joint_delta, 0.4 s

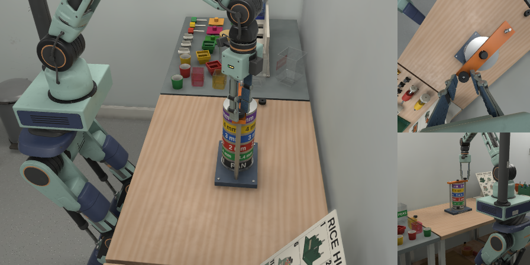R joints 3 29 -14 86 7 66 -166, 553 -120 283, 0 0 -100, 53 85 0, 39. Torso joints 355. Base. Camera 568 -1011 934, -11 76 -64, 99 12 -2

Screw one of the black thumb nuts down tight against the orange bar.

R500500500501500500499461 B500500500
